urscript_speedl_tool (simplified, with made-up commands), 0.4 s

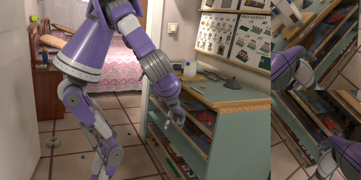R 227 568 1008, -13 99 -11, 79 17 59, 96, tips 15 -10 124, 23 105 125, 7 105 126, -10 40 66. L 113 467 1450, -14 99 0, -99 -14 1, 96, tips 15 11 123, 23 -100 126, 6 -105 126, -10 -41 66. Base. Camera 1235, 2 35 94, 100 -5 0

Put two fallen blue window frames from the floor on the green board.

right: speedl(in_tool([0.000, 0.000, 0.000, 0.00, 0.00, 0.00]), a=5)
right: rq_move(0)
right: set_thumb([0.000, 0.000, 0.000])
right: set_index([0.000, 0.000, 0.000])
right: set_middle([0.000, 0.000, 0.000])
right: set_ring([0.000, 0.000, 0.000])
left: speedl(in_tool([-0.016, 0.014, 0.206, -0.07, -0.03, 0.10]), a=5)
left: rq_move(0)
left: set_thumb([0.000, 0.000, 0.000])
left: set_index([0.000, 0.000, 0.000])
left: set_middle([0.000, 0.000, 0.000])
left: set_ring([0.000, 0.000, 0.000])
set_base([0.000, 0.000, 0.000])
